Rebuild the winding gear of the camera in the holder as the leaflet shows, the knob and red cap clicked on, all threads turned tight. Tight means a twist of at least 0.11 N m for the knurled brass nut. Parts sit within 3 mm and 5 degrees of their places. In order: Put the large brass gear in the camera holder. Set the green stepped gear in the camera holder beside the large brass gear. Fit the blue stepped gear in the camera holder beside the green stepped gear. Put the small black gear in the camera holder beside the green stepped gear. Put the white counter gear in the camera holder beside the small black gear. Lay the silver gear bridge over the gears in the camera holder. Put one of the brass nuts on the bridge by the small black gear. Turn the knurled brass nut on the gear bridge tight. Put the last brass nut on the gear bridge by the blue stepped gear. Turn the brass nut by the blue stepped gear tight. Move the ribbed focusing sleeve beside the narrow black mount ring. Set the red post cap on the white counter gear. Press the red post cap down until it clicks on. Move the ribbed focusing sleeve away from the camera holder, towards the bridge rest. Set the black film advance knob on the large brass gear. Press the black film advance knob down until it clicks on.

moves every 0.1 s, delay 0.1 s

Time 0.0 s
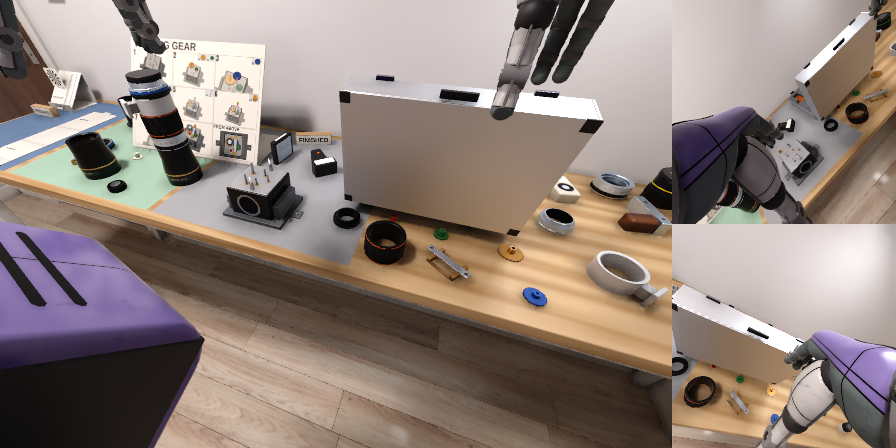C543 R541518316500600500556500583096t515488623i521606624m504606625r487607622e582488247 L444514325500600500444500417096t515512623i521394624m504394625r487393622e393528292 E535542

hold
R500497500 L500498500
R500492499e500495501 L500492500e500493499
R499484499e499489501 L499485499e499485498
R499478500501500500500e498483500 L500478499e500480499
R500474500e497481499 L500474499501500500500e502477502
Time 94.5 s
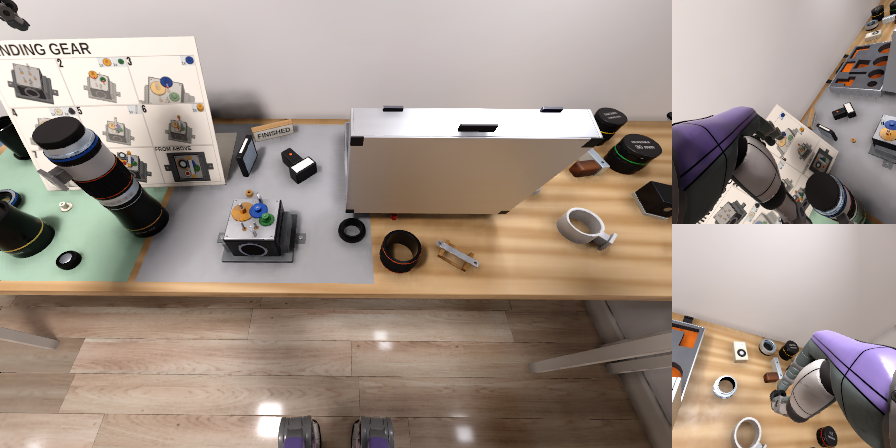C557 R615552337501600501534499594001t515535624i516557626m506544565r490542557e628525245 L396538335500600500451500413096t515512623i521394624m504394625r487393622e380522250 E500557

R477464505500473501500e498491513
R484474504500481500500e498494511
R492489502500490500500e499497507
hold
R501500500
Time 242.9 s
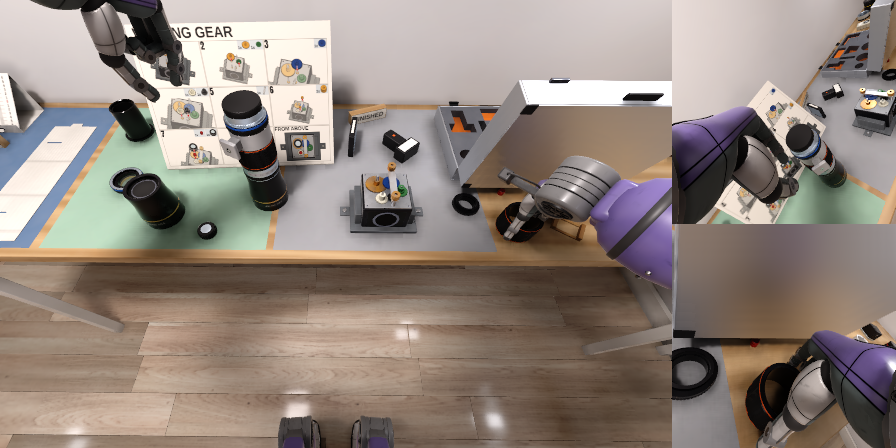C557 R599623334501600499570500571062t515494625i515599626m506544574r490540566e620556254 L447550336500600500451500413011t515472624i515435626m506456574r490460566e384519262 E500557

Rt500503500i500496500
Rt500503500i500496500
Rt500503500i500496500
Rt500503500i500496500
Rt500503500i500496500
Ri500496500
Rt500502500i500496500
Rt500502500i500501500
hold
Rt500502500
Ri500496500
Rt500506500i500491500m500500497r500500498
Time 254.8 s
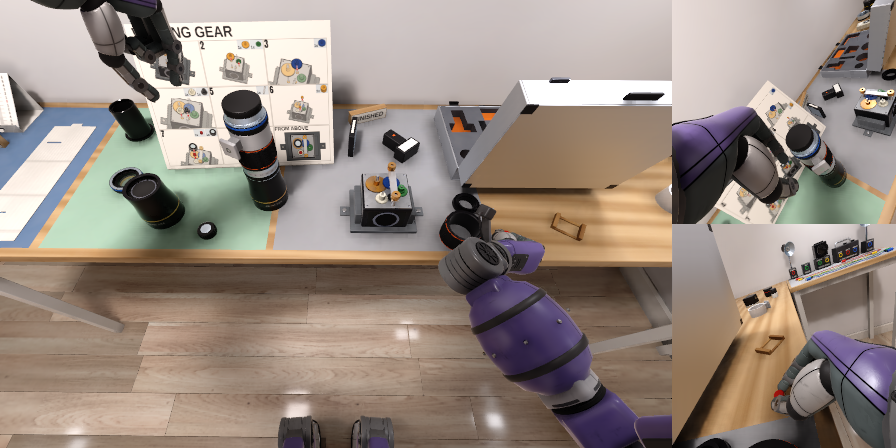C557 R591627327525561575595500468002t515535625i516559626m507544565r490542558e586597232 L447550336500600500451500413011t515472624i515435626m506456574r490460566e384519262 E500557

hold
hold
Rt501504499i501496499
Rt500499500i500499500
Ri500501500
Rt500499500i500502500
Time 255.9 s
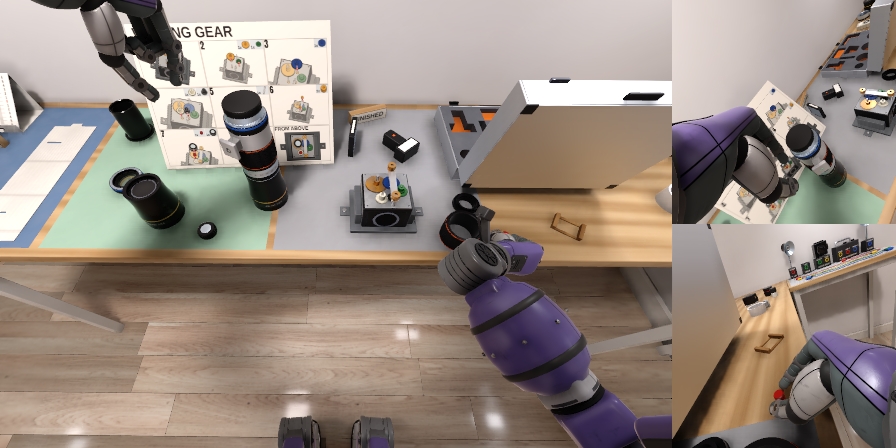C557 R591628327525562575595500468013t515527625i515567625m507543568r490541562e586597232 L447550336500600500451500413011t515472624i515435626m506456574r490460566e384519262 E500557

Rm500500502r500499505
Rm500500502
Rm500500502
R500499500m500500502r500500501
Rm500500502
R500494500498496501500i500499500m500500502
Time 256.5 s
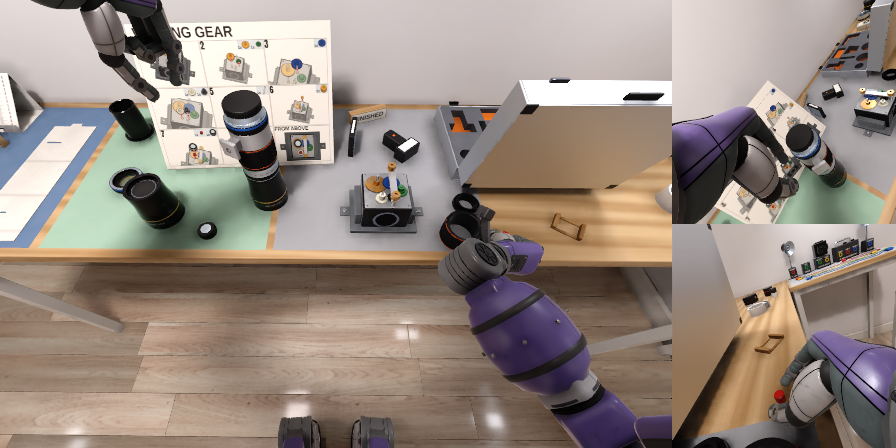C557 R591627327525562575595500469015t515526625i515568625m507543572r490540566e586597232 L447550336500600500451500413011t515472624i515435626m506456574r490460566e384519262 E500557

R501485500493489502500m500500502
R500482500487481502500
R499486500482473502500m499501502e541473495
R499491501479469501500e545465499
R498493501478467499500e543461504
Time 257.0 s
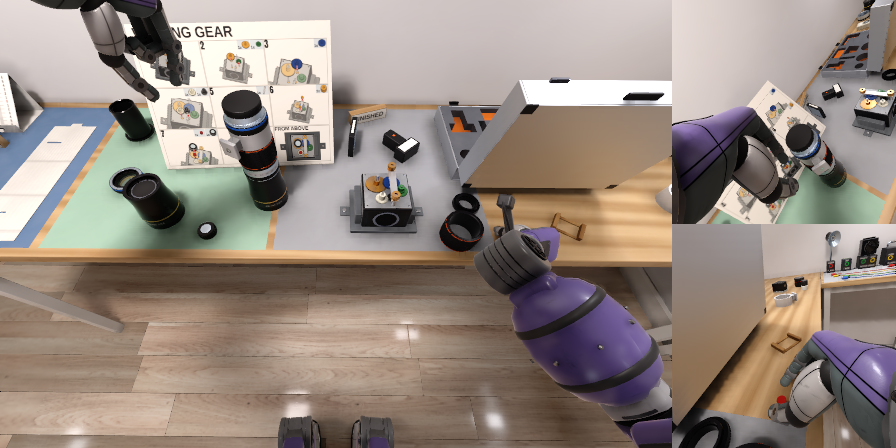C557 R590621327497580560600499507015t515526625i515568625m506544574r490540566e603586230 L447550336500600500451500413011t515472624i515435626m506456574r490460566e384519262 E500557

R497494501479467496500e537462509
R496494502479466493500e532463514
R495495502480467491500
R495495502481467488500
R495496501483468486500
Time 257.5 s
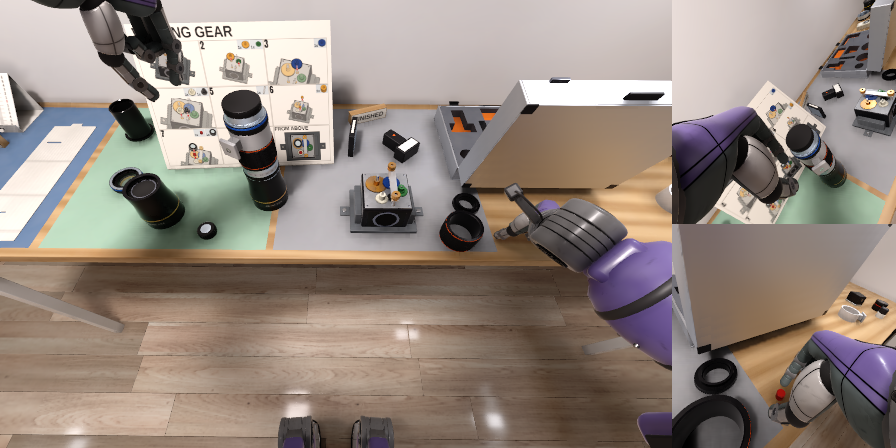C557 R587619326488598515573499569015t515526625i515568625m506544574r490540566e617568238 L447550336500600500451500413011t515472624i515435626m506456574r490460566e384519262 E500557

R494496501485467484500
R495497500489475487500
R497498500494488494500
R499500500
hold
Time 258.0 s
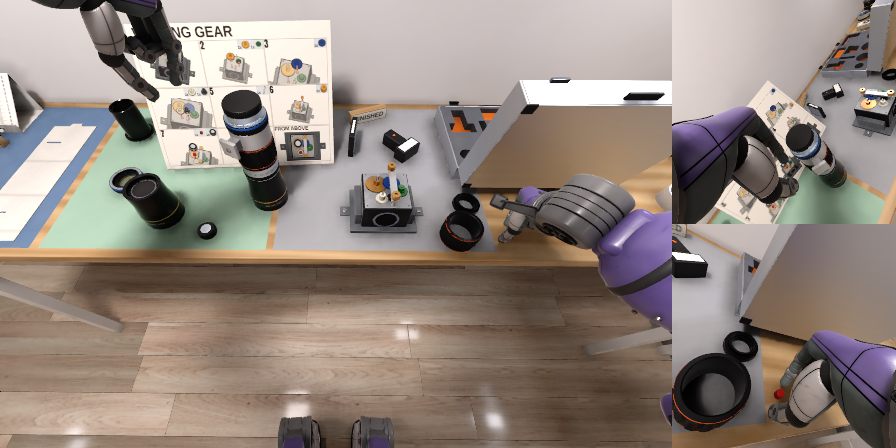C557 R586618325501600499550500587015t515526625i515568625m506544574r490540566e619564243 L447550336500600500451500413011t515472624i515435626m506456574r490460566e384519262 E500557

R500500500501500500500
hold
R500500500500500500500
R504504502t500501499i500499500
R510510506500500501500
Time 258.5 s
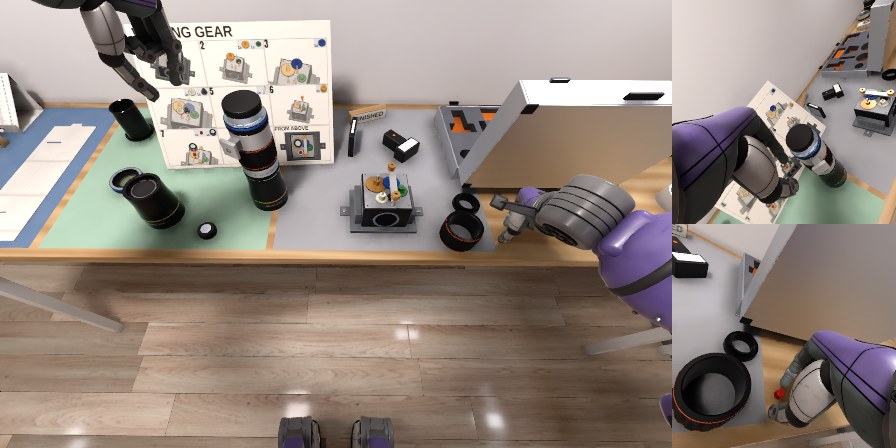C557 R586618325501600500550500587015t515526625i515567625m506544574r490540566e619564243 L447550336500600500451500413011t515472624i515435626m506456574r490460566e384519262 E500557

R513514507t500501500
R513515507
R510514505
R506514503
R502510501
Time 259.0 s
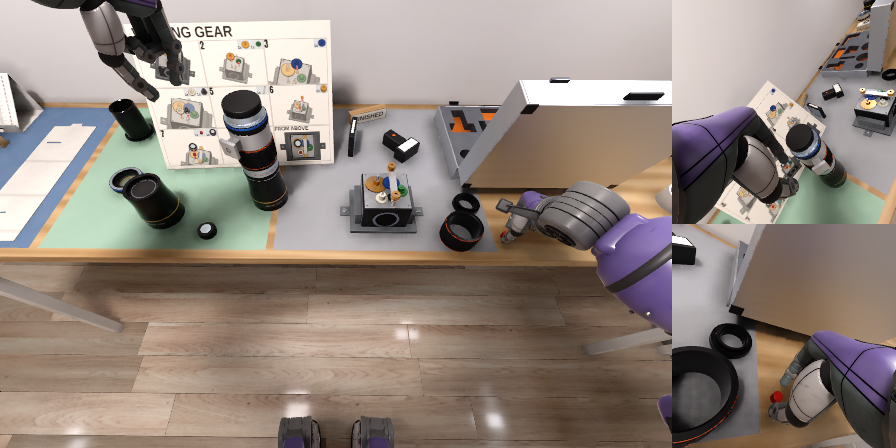C557 R592626329500600500550500587013t515527625i515567625m506544574r490540566e618566242 L447550336500600500451500413011t515472624i515435626m506456574r490460566e384519262 E500557

hold
hold
hold
Rt500506500i500496500
hold
Rt500505500i500495500
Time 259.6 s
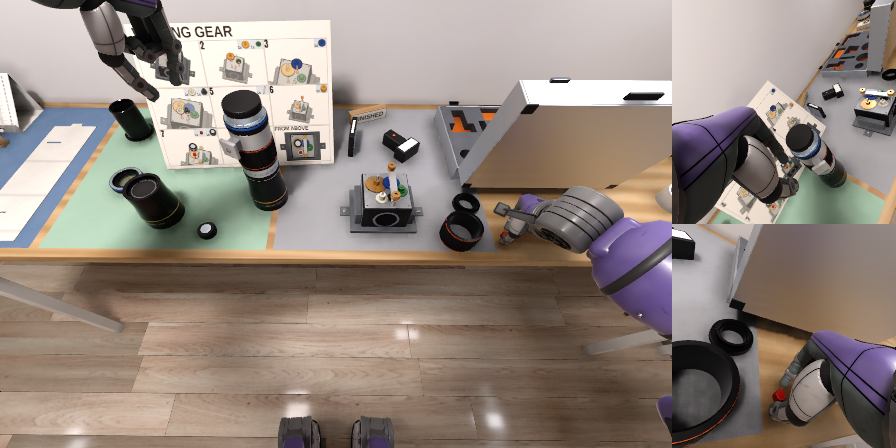C557 R592627329500600500549500587008t515531625i515564625m506544574r490540566e618566242 L447550336500600500451500413011t515472624i515435626m506456574r490460566e384519262 E500557

Rt500505500i500495500
Rt500505500i501495500
Rt500505500i501495500
Rt500503499i500497499m500500499
Rt501507497i501493497m500500497r500500498
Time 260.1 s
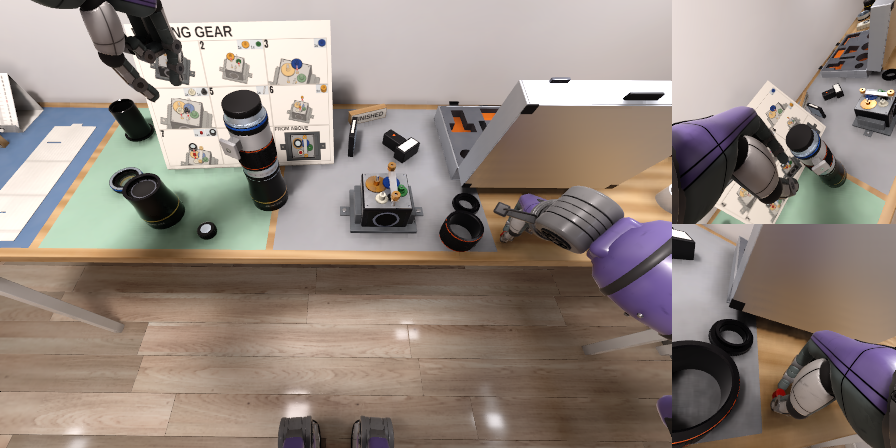C557 R592627329500600500549500587002t515535625i516560626m506544574r490540566e618566242 L447550336500600500451500413011t515472624i515435626m506456574r490460566e384519262 E500557

Rr500500497
Rt500509497i501492498m500500497r500500497
Rm500500497r500500497
Rm500500497r500500497
Rt501508498m500500497r500500497
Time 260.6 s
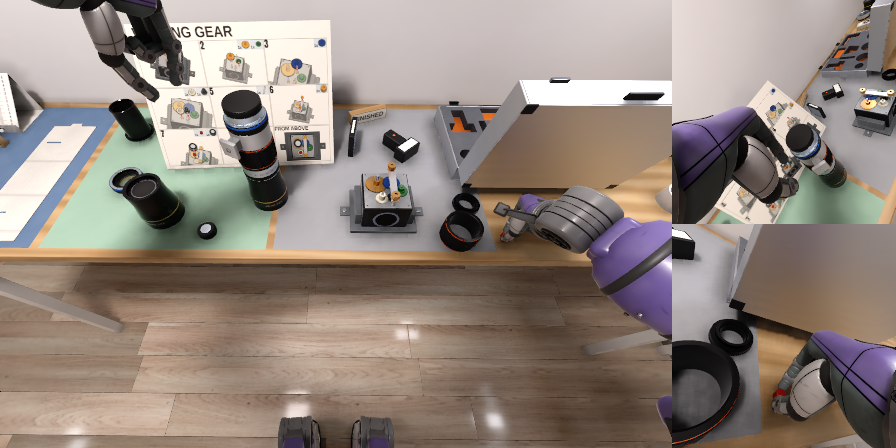C557 R592627329500600500549500587002t515535624i516560626m506544570r490540561e618566242 L447550336500600500451500413011t515472624i515435626m506456574r490460566e384519262 E500557

R498492500
R496478501500499500500m500500497r500501498
R485467503500496500500
R467464505499492500500m500500497r500501498e498498516
R453464507499489500500
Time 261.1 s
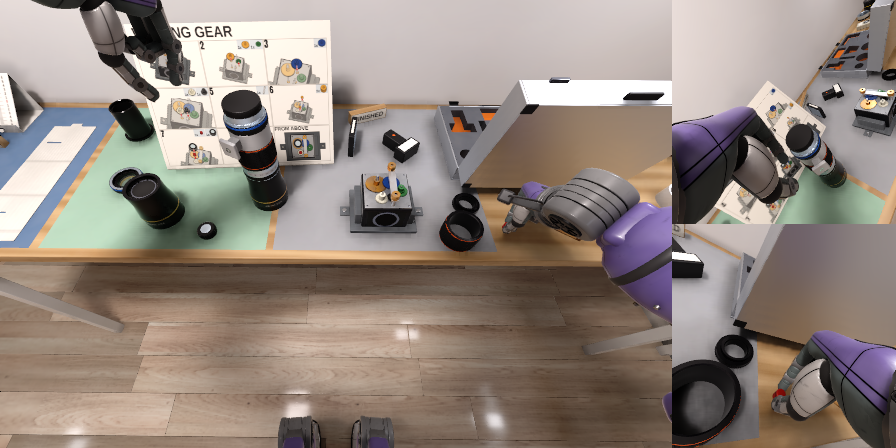C557 R582613330500600500542500591002t515535624i516560626m506545565r490541558e618564246 L447550336500600500451500413011t515472624i515435626m506456574r490460566e384519262 E500557

R448465507500488500500
R446466508500487500500
R446467508500487500500
R444471508500487500500
R442476508500487500500e467508541
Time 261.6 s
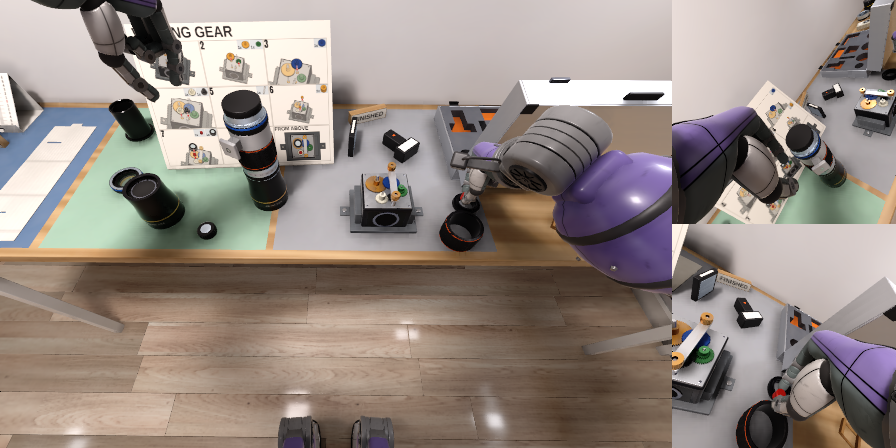C557 R555597333500600500522500598002t515535624i516560626m506545565r490541557e606572264 L447550336500600500451500413011t515472624i515435626m506456574r490460566e384519262 E500557

R439484509500487500500e463507540
R438494510500487501500e460508536
R447504508500489501500e465509525
R463511505500493500500e476507512
R478512502500496500500
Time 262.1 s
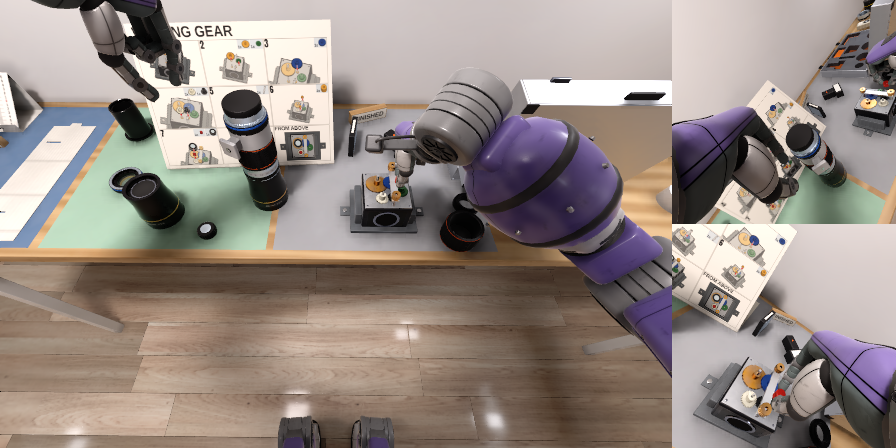C557 R526595337501600500501500600002t515535624i516560626m506545565r490541557e588576279 L447550336500600500451500413011t515472624i515435626m506456574r490460566e385519262 E500557

R492507501
Rt502508498r500501500
hold
hold
R501508500500500501500
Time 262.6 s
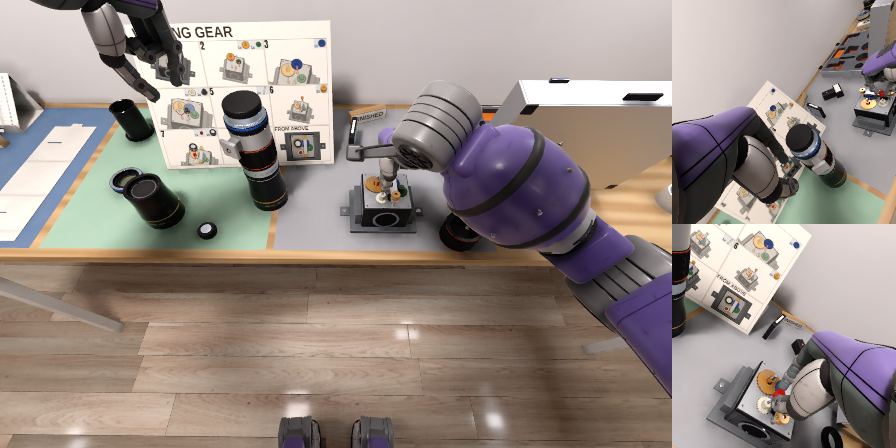C557 R524597338500600500500500600002t516535625i516560626m506545565r490542557e586576280 L447551336500600500451500413011t515472624i515435626m506456574r490460566e384519262 E500557

R502516501
R502516501
R501511500
hold
R500502500
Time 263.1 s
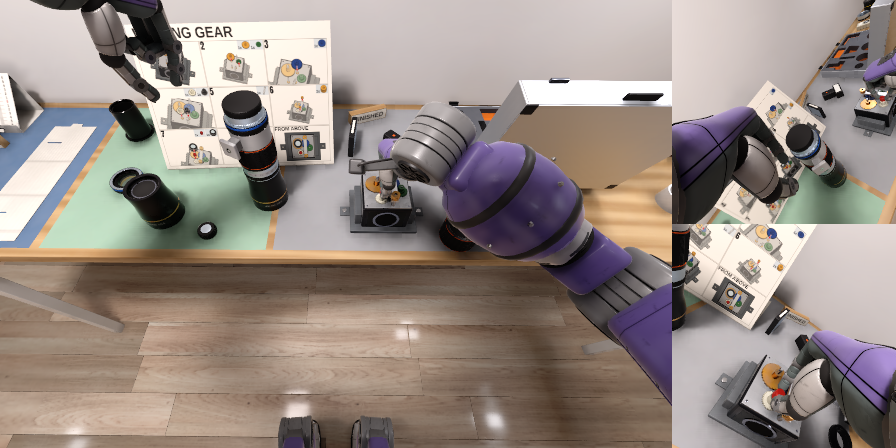C557 R525603338500600500500500600002t516535625i516560626m506545565r490542557e587579277 L447550336500600500451500413011t515472624i515435626m506456574r490460566e384519262 E500557

hold
hold
Rt501506498i501494498
Rt500502499i500498499
Rt500499500i500501500
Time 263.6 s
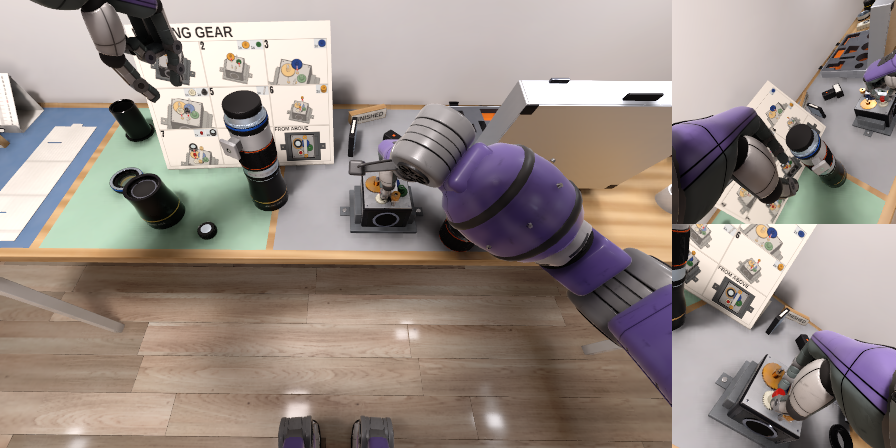C557 R525603338500600500500500600003t516535624i516560625m506545565r490542557e587579277 L447551336500600500451500413011t515472624i515435626m506456574r490460566e384519262 E500557

Rt500499500i500501500
Rt500498500i500502500
Rt500498500i500503500
Rt500494500i499505500m500500502r500499501
Rt499495500i499503500m500501503r500499505
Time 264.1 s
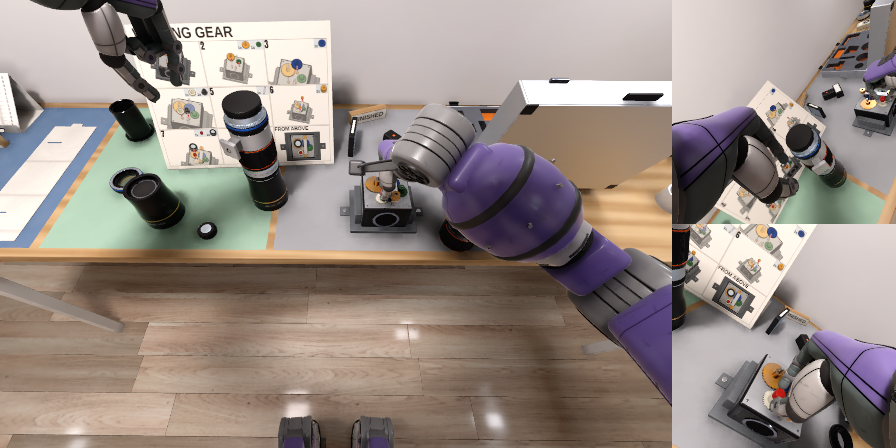C557 R525603338500600500500500600008t516531625i516564626m506544565r490542558e587579277 L447550336500600500451500413011t515472624i515435626m506456574r490460566e384519262 E500557

Rt499497500m500501504r500499505
Rm500499506r500499505
Rm500498505r500499504
Rm500499504
R500498500r500500502
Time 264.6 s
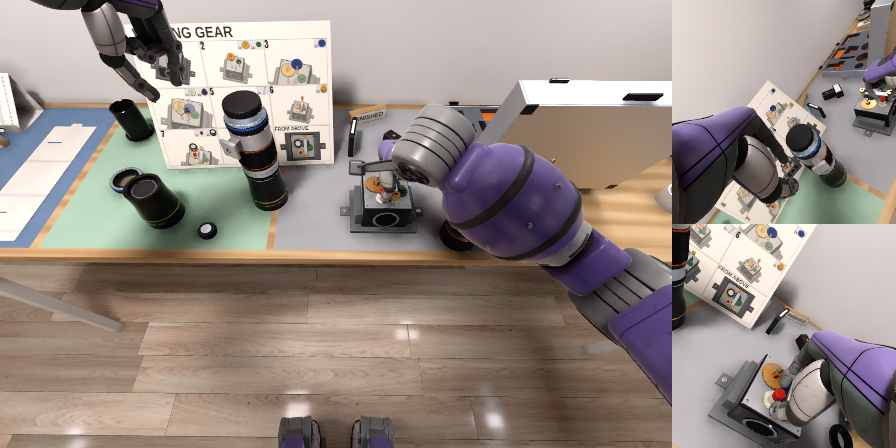C557 R525603338500600500500500600011t515528625i515566626m506543573r490540565e587579277 L447550336500600500451500413011t515472624i515435626m506456574r490460566e384519262 E500557

R500492498m500500502
R500487495
R499492490
R499500487
R500505490
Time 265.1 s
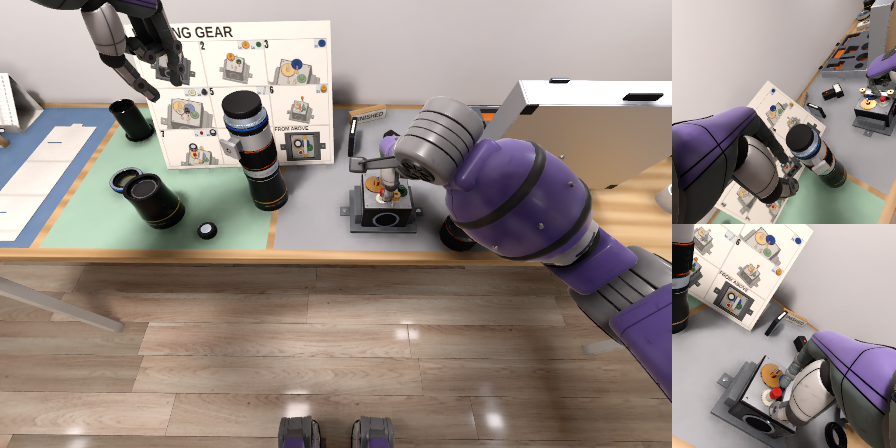C557 R525600333500600500500500600011t515528625i515566626m506543574r490540566e588578276 L447551336500600500451500413011t515472624i515435626m506456574r490460566e384519262 E500557

R500507495
R500508498
R500512498
R500515497
R501516497
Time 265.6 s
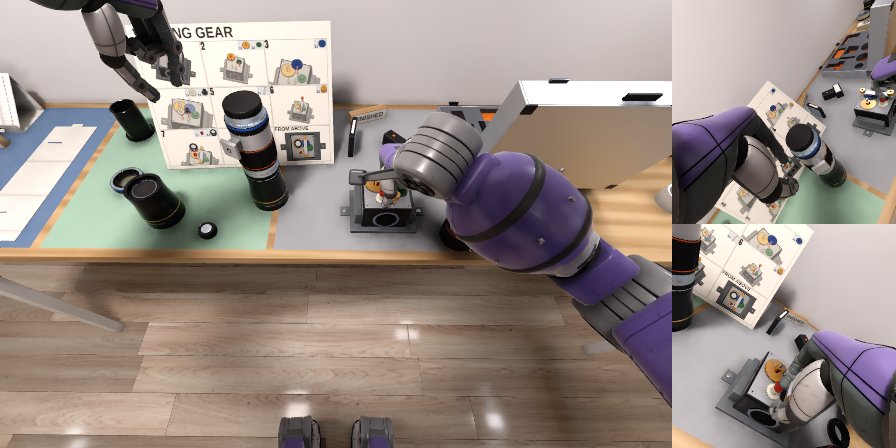C557 R524601333499600503500497600010t515528625i515563625m506543574r490540566e588580275 L447551336500600500451500413011t515472624i515435626m506456574r490460566e384519262 E500557

R501516497i500502501
R501515497i500503501
R501509498
R501502500i500504502
R501497504
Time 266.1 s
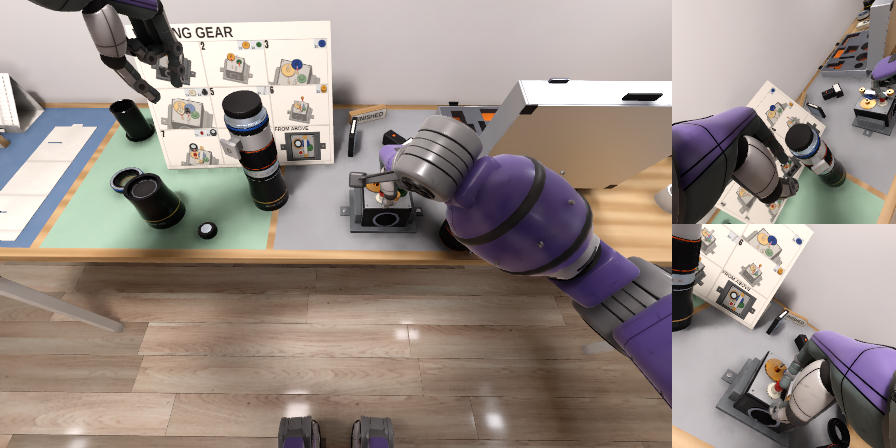C557 R524601333499600501500499600011t515528625i516564625m506543574r490540566e588579275 L447551336500600500451500413011t515472624i515435626m506456574r490460566e384519262 E500557

R501494508i499503501
R501497512
R500502513i500499500
R500508508e501499501
R500511502i500499500
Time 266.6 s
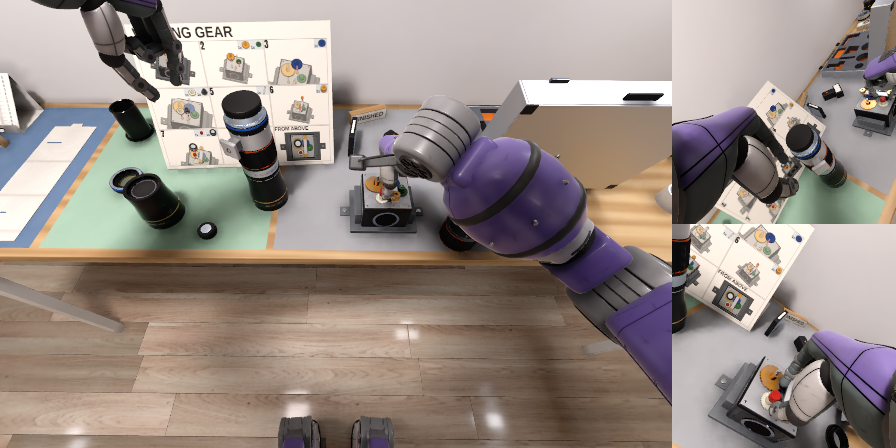C557 R525602338500600500500500600012t515528625i515566626m506543574r490540566e587578277 L447550336500600500451500413011t515472624i515435626m506456574r490460566e384519262 E500557

R500508500i500499499
hold
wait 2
Rt500503500i500498500
Rt500506500i500496500
hold
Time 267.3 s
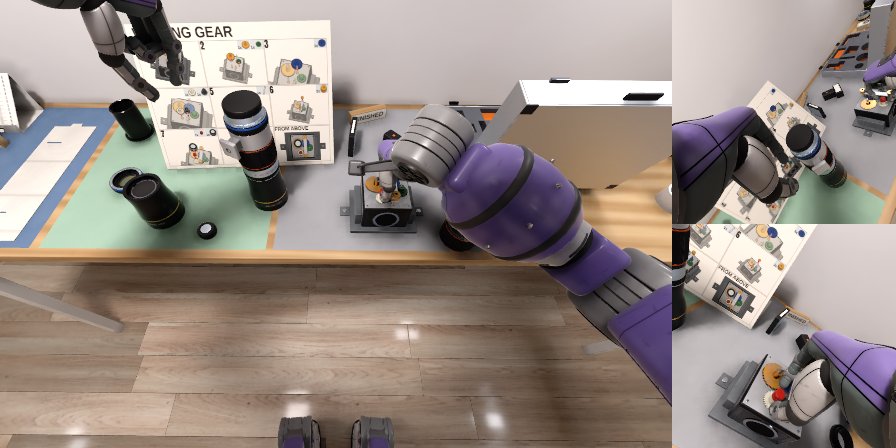C557 R525603338500600500500500600006t515532625i516563625m506543574r490540566e587579277 L447550336500600500451500413011t515472624i515435626m506456574r490460566e384519262 E500557

Rt500505500i500496500
Rt500505500i500496500
Rt500501499i500496500
Rt500504498i500497499
Rm500500498r500500498
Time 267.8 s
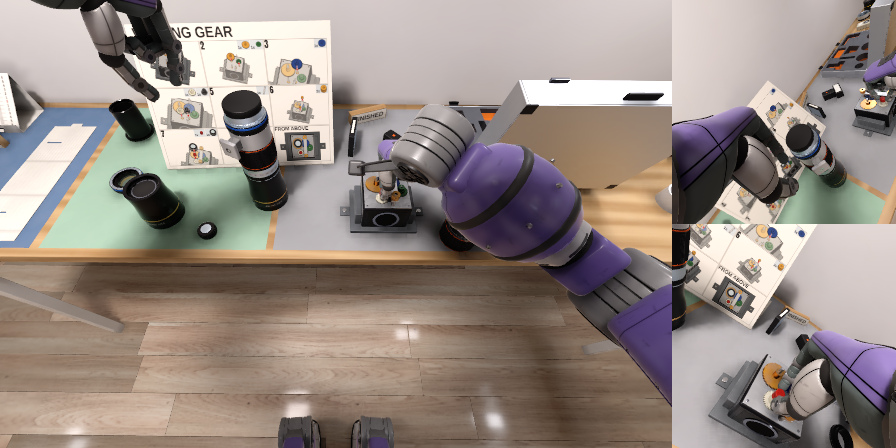C557 R525603338500600500500500600002t515534624i516560625m506543574r490540566e587579277 L447550336500600500451500413011t515472624i515435626m506456574r490460566e384519262 E500557

Rt500506499i500496499m500500497r500500497
Rm500500497r500500497
Rt500505499m500500497r500501498
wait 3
R501499500
R500498500
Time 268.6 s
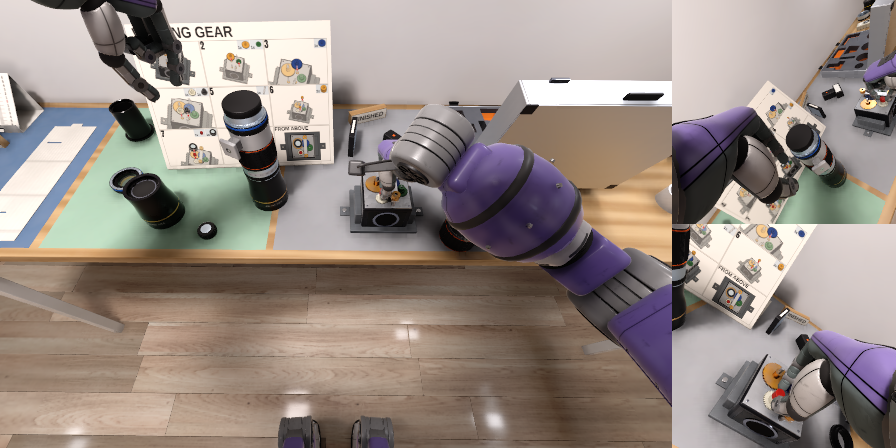C557 R525603338500600500500500600002t515535625i515560626m506543570r490541562e587579277 L447550336500600500451500413011t515472624i515435626m506456574r490460566e384519262 E500557

R500497500
R500497500
hold
R500498500
hold
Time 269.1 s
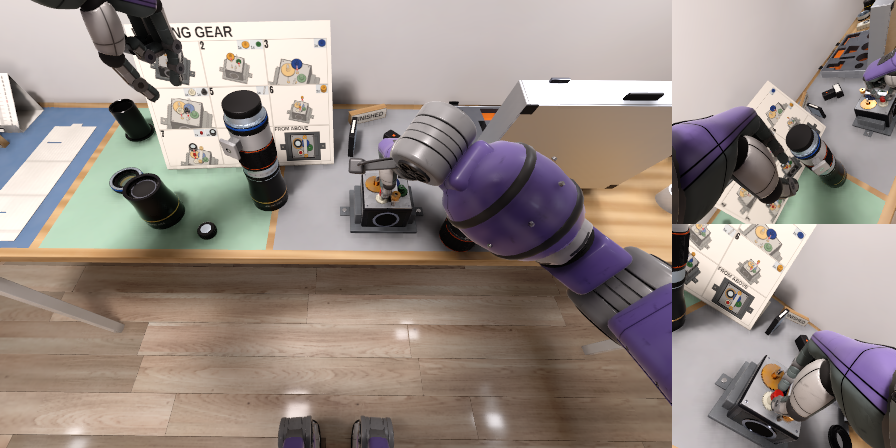C557 R525602338500600500500500600001t515535624i516560626m506543570r490541562e587578277 L447550336500600500451500413011t515472624i515435626m506456574r490460566e384519262 E500557

R500500500
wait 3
R500502500
hold
hold
Rt501502500r500500499
Rt500501500i500499500r500500499
Rt500499500i500501500r500500501
Rt500499500i500501500r500500501
Rt500498500i500502500
Rt500497500i500503500
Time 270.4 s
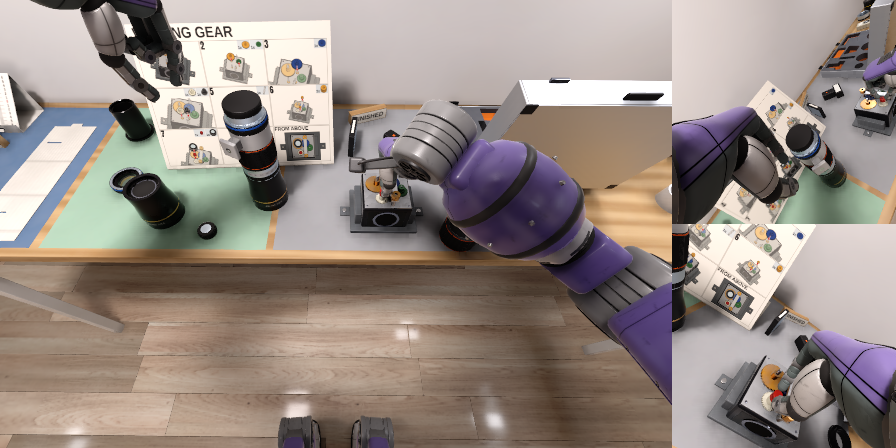C557 R525602338500600500500500600002t515535624i516560626m506543570r490541562e587578277 L447550336500600500451500413011t515472624i515435626m506456574r490460566e384519262 E500557

Rt500494500i499506500m500500501
Rt500494500m500500502r500499502
Rt500496500m500500502r500499503
Ri500501500m500500502
Rm500500502
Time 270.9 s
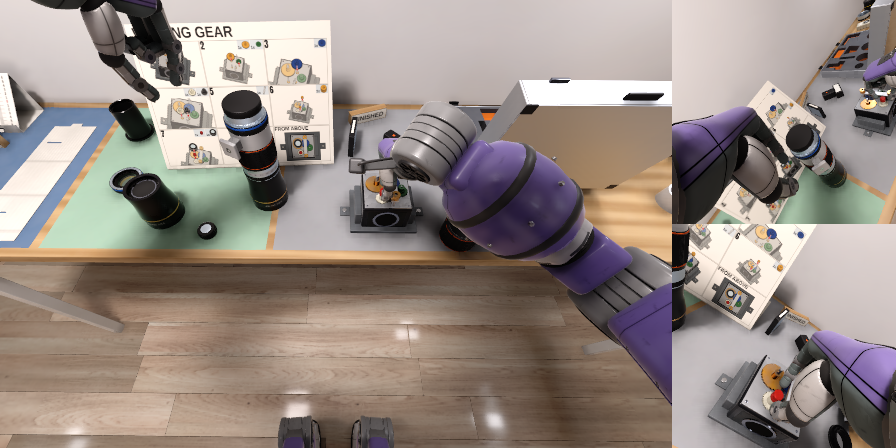C557 R525602338500600500500500600011t515528624i515566626m507543573r490540565e587578277 L447550336500600500451500413011t515472624i515435626m506456574r490460566e384519262 E500557

R500499500m500500502r500500501
R501497500
R507489498
R517481496
R536484492
R553493488
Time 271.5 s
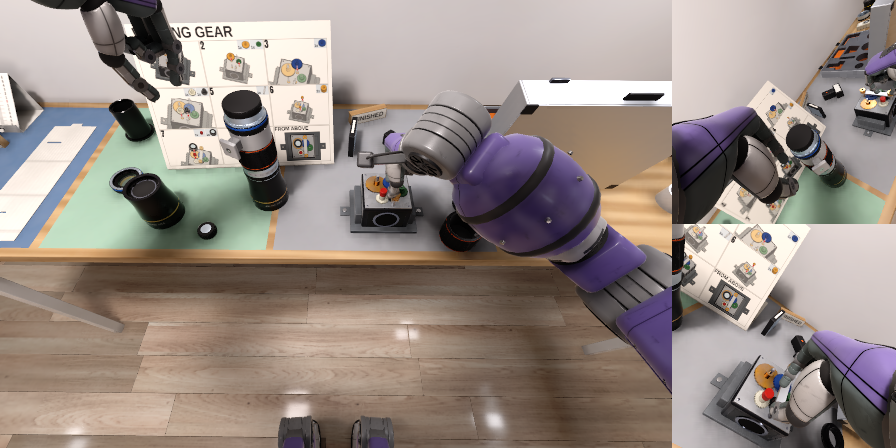C557 R530597337500600500500500600011t515528624i515566626m507543574r490540566e594575274 L447550336500600500451500413011t515472624i515435626m506456574r490460566e385519262 E500557

R559502486e551479461
R559508487500499500500
R553521488
R543533490
R531536493
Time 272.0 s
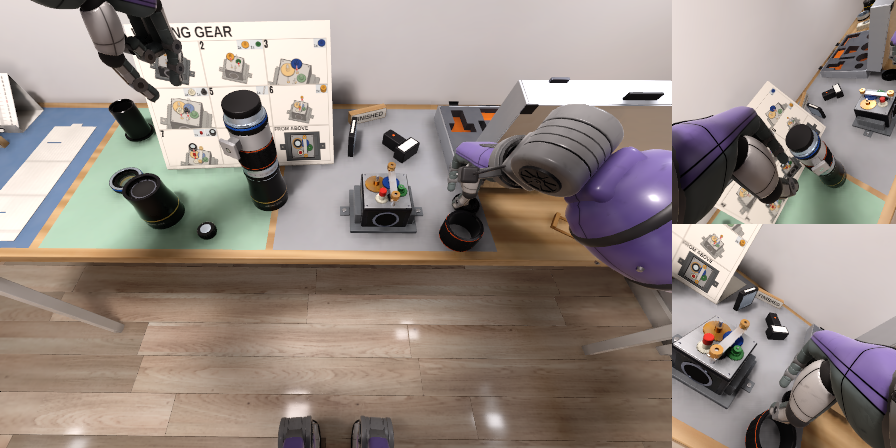C557 R560602330500600500499500600011t515528624i515566626m507543574r490540566e617564252 L447550336500600500451500413011t515472624i515435626m506456574r490460566e384519262 E500557

R517529497
R508518498
hold
R500501500
hold
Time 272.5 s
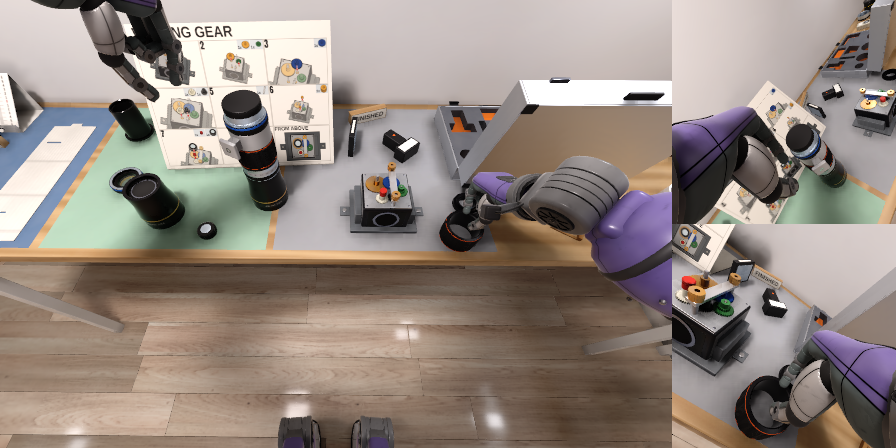C557 R567613329500600500499500600011t515528624i515566626m507543574r490540566e618563248 L447550336500600500451500413011t515472624i515435626m506456574r490460566e384519262 E500557

Rt501497500i500502500
Rt501492500i500508500
Rt500487500i500513500
Rt500484500i500516500
Rt500482500i500517500
Rt500482500i500517500
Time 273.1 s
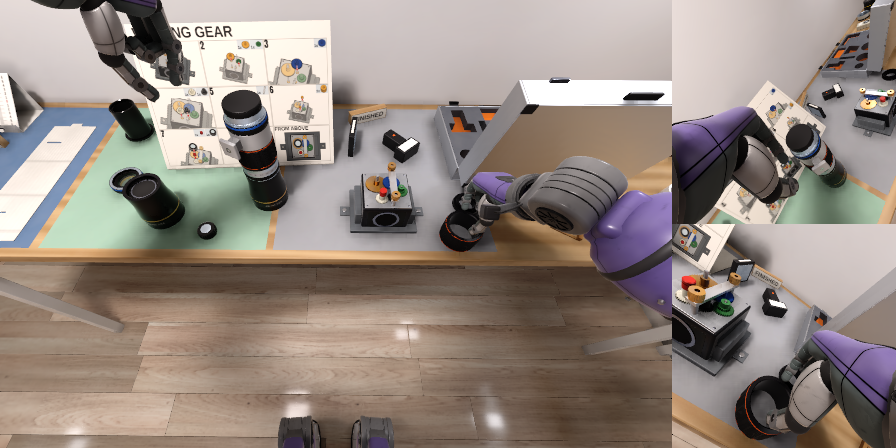C557 R567613329500600500499500600039t515510625i515584626m507543574r490540566e618563248 L447550336500600500451500413011t515472624i515435626m506456574r490460566e384519262 E500557

Rt500483500i500516500
hold
hold
hold
hold
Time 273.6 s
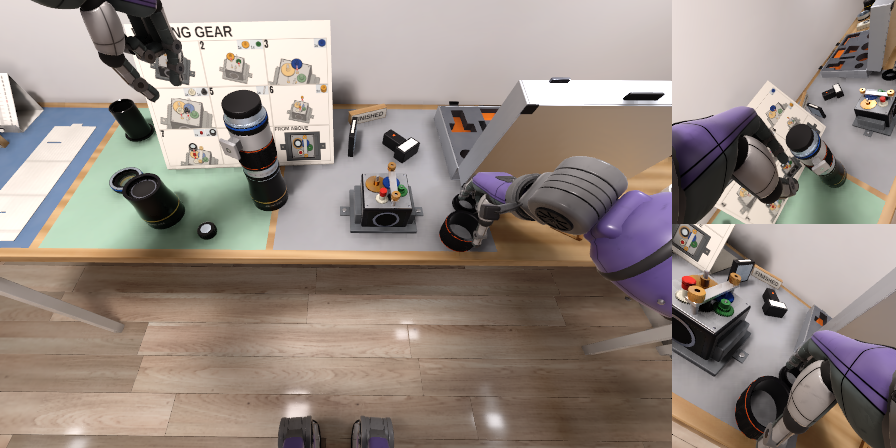C557 R567613329500600500499500600064t515493624i515600625m507543574r490540566e618563248 L447550336500600500451500413011t515472624i515435626m506456574r490460566e384519262 E500557

hold
hold
hold
R500499500
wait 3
R500510500
R501521500
R501524499
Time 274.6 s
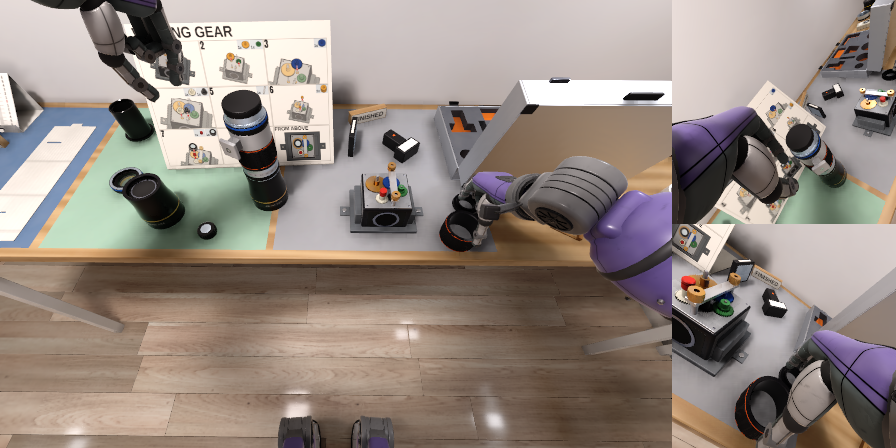C557 R567615329500600500499500600064t515493624i515600625m507543574r490540566e618565247 L447550336500600500451500413011t515472624i515435626m506456574r490460566e384519262 E500557

R500519500
R499511500
hold
hold
Rt500502500i500497500
Rt500505500i500495500
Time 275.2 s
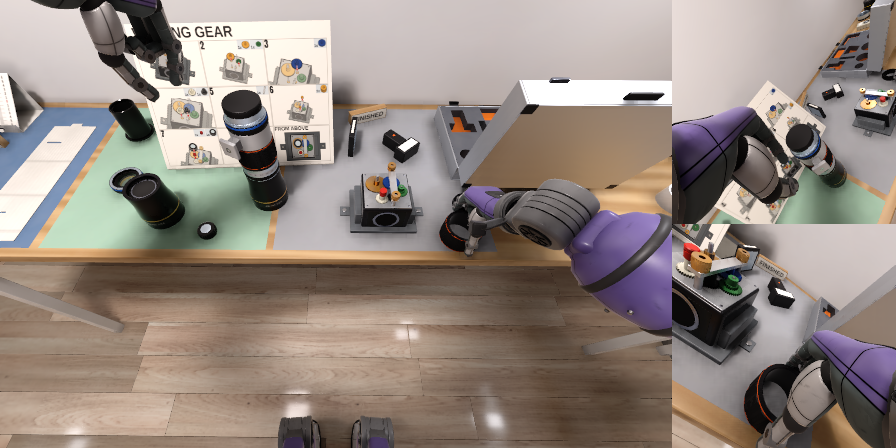C557 R567622329500600500499500600063t515494625i515599626m507543574r490540566e616567247 L447550336500600500451500413011t515472624i515435626m506456574r490460566e384519262 E500557

Ri500495500
Rt500504500i500496500
Rt500504500i500495500
Rt500504500
Rt500504500i500496500
Rt500504500i500496500
